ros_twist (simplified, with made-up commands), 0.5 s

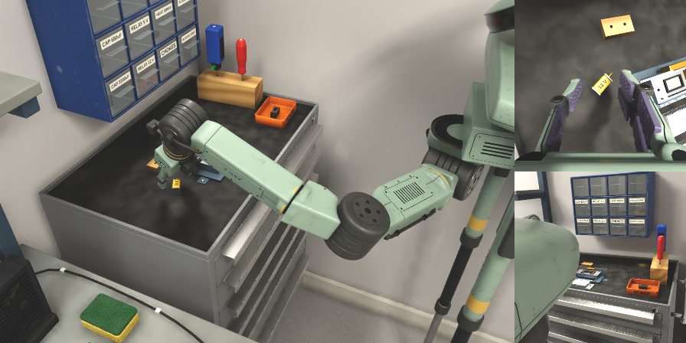R 821 208 60, 38 -36 -85, -39 -90 20, 52. Base. Camera 347 948 734, 27 -74 -61, -94 -34 0

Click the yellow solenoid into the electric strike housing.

twist: {linear: {x: 0.007, y: -0.027, z: 0.010}, angular: {x: 0.34, y: 0.88, z: 1.28}}
gripper: {position: 0.052}
cmd_vel: {linear: {x: 0.000, y: 0.000}, angular: {z: 0.000}}
